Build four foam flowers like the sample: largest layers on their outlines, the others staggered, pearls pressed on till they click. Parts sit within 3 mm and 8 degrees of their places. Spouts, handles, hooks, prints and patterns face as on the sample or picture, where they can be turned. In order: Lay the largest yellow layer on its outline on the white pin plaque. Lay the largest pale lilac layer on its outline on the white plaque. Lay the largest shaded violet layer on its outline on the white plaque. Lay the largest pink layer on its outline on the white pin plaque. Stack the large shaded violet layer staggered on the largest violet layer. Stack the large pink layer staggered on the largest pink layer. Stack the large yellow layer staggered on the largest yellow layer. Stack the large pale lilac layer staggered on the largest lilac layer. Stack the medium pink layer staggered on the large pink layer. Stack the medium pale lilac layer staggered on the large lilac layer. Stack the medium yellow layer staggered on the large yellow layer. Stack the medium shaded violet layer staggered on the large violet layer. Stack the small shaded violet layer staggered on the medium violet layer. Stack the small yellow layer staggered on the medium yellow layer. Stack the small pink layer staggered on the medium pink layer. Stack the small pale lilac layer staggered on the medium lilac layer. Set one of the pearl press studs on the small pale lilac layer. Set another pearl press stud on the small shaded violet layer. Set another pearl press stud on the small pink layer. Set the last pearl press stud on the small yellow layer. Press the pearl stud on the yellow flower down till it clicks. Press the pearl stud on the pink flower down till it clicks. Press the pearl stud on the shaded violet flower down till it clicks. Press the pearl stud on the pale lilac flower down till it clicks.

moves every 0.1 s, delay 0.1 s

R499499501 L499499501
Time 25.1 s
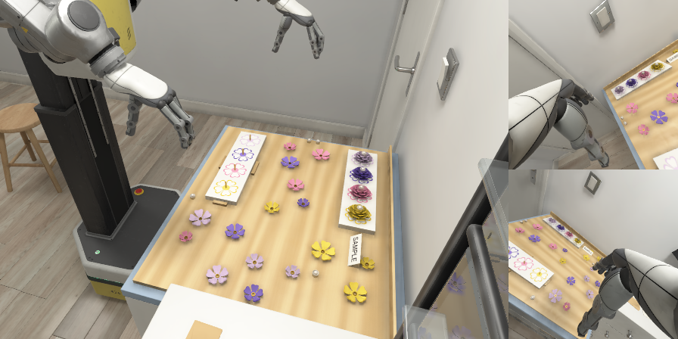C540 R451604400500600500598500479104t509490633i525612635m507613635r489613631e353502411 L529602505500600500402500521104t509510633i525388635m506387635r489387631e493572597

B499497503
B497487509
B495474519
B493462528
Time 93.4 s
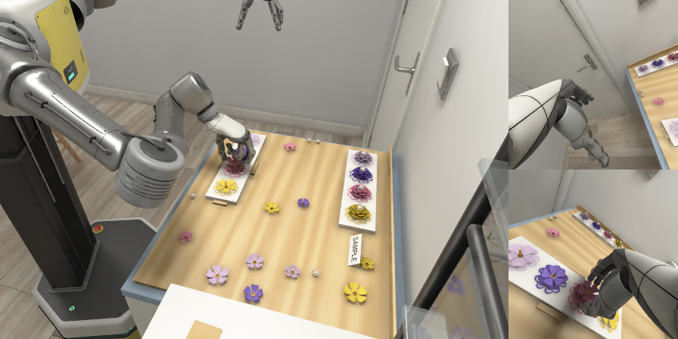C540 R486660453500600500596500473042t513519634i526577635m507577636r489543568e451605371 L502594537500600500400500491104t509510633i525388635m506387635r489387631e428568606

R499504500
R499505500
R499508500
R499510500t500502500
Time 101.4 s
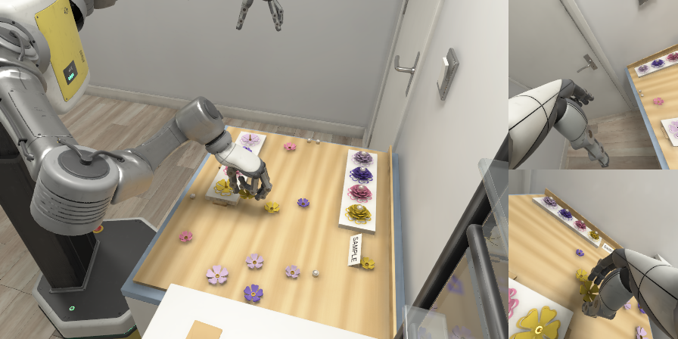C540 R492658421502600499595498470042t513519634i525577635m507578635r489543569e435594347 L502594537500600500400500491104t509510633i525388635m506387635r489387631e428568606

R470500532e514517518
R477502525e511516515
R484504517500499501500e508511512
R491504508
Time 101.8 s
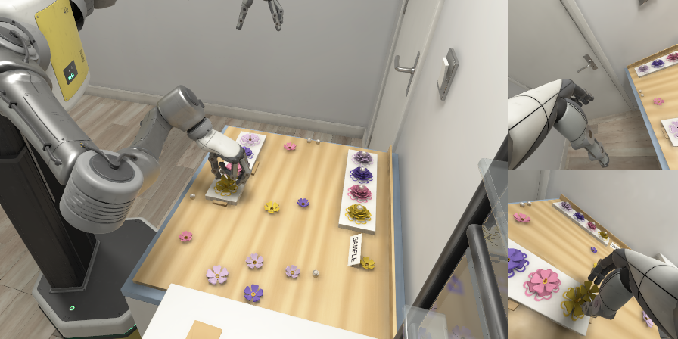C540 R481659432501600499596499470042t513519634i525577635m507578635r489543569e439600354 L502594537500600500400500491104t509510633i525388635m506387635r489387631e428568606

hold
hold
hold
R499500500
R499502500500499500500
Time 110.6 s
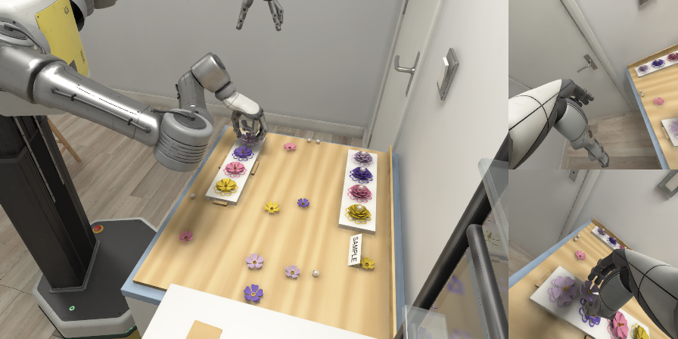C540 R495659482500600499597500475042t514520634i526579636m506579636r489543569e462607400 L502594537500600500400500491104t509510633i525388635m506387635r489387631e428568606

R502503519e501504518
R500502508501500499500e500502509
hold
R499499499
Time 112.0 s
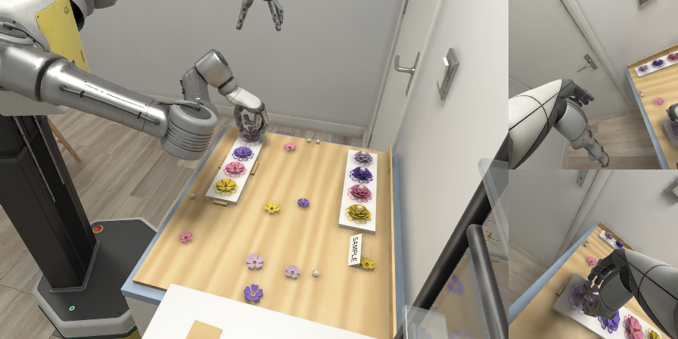C540 R497660491501600500597499475042t514521634i526579636m506579636r489543569e463608409 L502594537500600500400500491104t509510633i525388635m506387635r489387631e428568607

R498504499
R498506499
R499508499
R499510499t500501500
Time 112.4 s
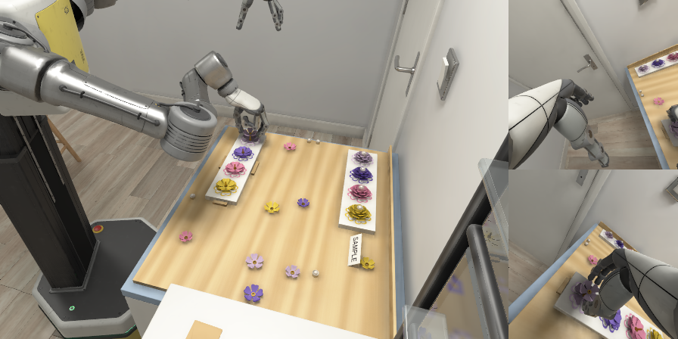C540 R496662491501600500597499475042t514521634i526579636m506579636r489543569e462609409 L502594537500600500400500491104t509510633i525388635m506387635r489387631e428568607

R499507498
R499503499t500499500i500501500m500501500
R499500499
Rt500499500i500502500m500502500
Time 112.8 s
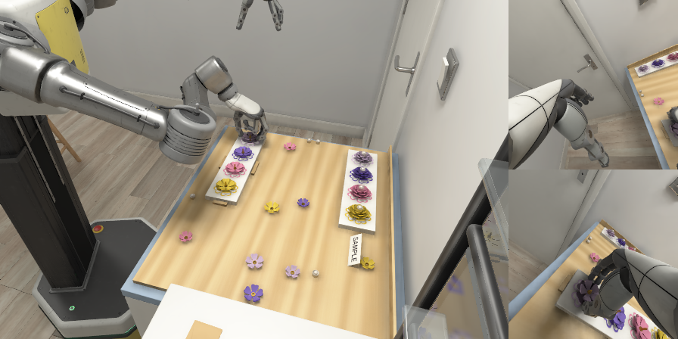C540 R496665491501600500597499475044t514520634i526579636m506579636r489543569e461611409 L502594537500600500400500491104t509510633i525388635m506387635r489387631e428568607

Rt500499500
Rt499497500i500503500m500503500
Rt499495500i500506500m500506500r500500501
Rt499497500
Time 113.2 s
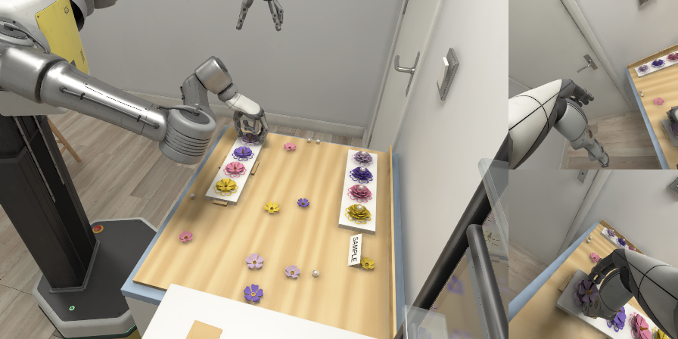C540 R496665491501600500597499475051t513517634i526584636m506584636r489543569e461611409 L502594537500600500400500491104t509510633i525388635m506387635r489387631e428568607

Ri500503500r500500502
R500496499
R503488498500499500500
R509482497
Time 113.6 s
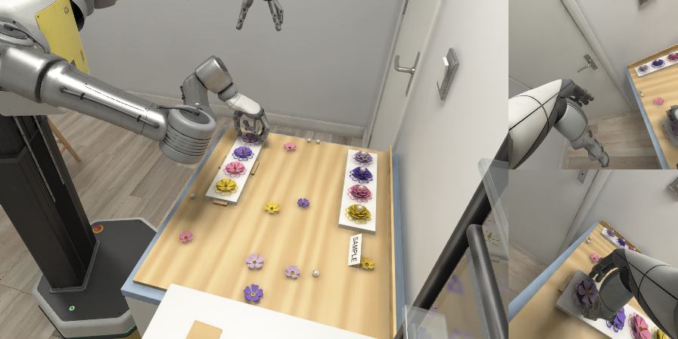C540 R496664491501600500597499475055t513515634i526586636m506587636r489543571e462610409 L502594537500600500400500491104t509510633i525388635m506387635r489387631e428568607

R522483495e506484498
R532488493t500503500i500497500m500497500e506484498
R538492493i500499500m500498500r500500499e504488499
R539497493501499500500t500501500i500499500r500501500e503491501
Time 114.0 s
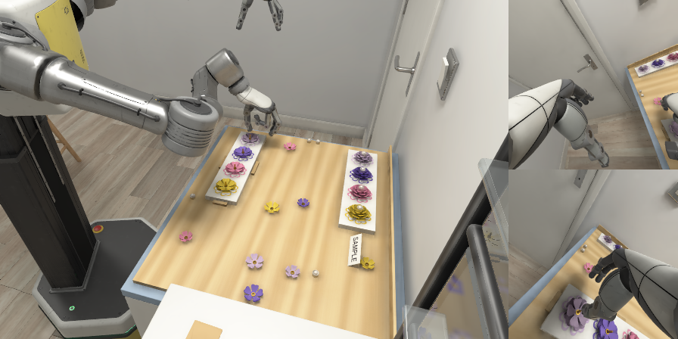C540 R509658489500600499597499476052t513517634i526585636m506585636r489543571e464604408 L502594537500600500400500491104t509510633i525388635m506387635r489387631e428568606

R539500492t500501500i500499500m500499500r500500501e503492502
R537504492500499499500r500500501
R533511493500499499500
R527516495
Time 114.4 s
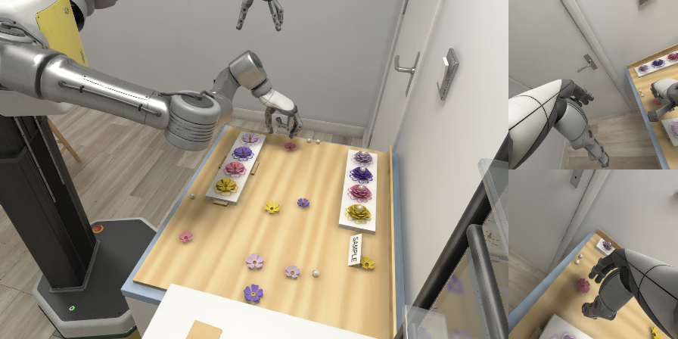C540 R524660487500600499597500477050t513518634i526584636m506584636r489544572e465602410 L502594537500600500400500491104t509510633i525388635m506387635r489387631e428568607

R516518496
R506515497
hold
R498502499
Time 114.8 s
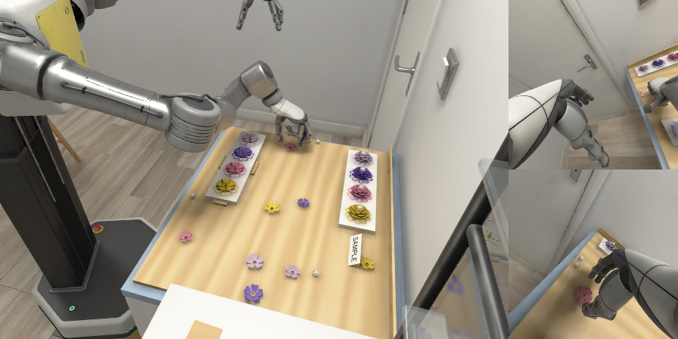C540 R529666486500600499597500477050t513518634i526584636m506584636r489544572e464604411 L502594537500600500400500491104t509510633i525388635m506387635r489387631e428568607

hold
hold
R499503500500498500500
R498506500500497500500
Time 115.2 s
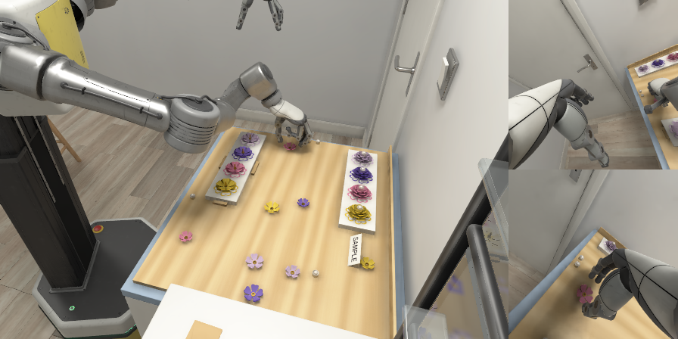C540 R529666486501600500597499477050t513518634i526584636m506584636r489544572e464605411 L502594537500600500400500491104t509510633i525388635m506387635r489387631e428568607

R498509500
R498510499t500501500i500497500m500498500
R499508499t501504500i500494499m500494499
R499505499i500494499
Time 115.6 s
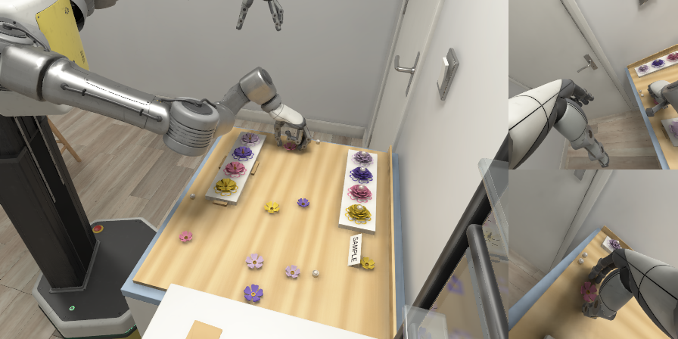C540 R528671486501600499598499480048t513518634i526582636m506583636r489544572e463607411 L502594537500600500400500491104t509510633i525388635m506387635r489387631e428568607

Rt501504500i500495500m500495500
R499501499t501504500i500496500m500496500
Ri500496500m500496500
Rt501504500i500496500m500495500
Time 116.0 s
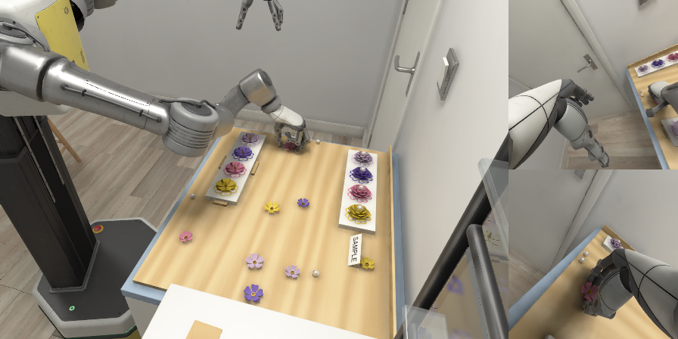C540 R528671486501600500598499480038t514522634i526575635m506576635r489544572e463607411 L502594537500600500400500491104t509510633i525388635m506387635r489387631e428568607

Rt500501500i500496500m500499500
Rt500502500i500501500r500500499
R499500499r500500498e501497502
R498492499
R497483497500498500500t500503500i499499500m500499500r500500498
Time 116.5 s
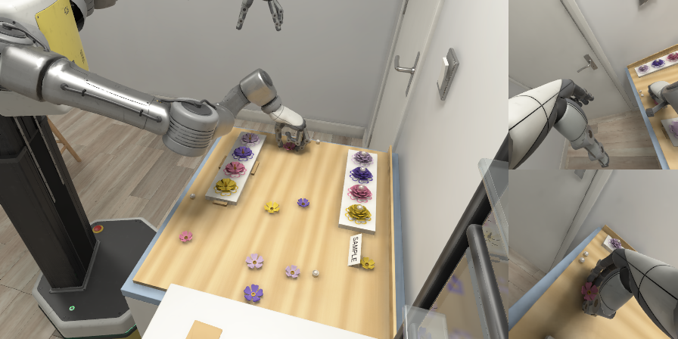C540 R528671486500600500598500480037t514522634i526575635m506575635r489544571e463607411 L502594537500600500400500491104t509510633i525388635m506387635r489387631e428568606

R491474493500495500500
R484470487500492500500
R476475480500490500500i500499500
R470484476500489500500e494490459
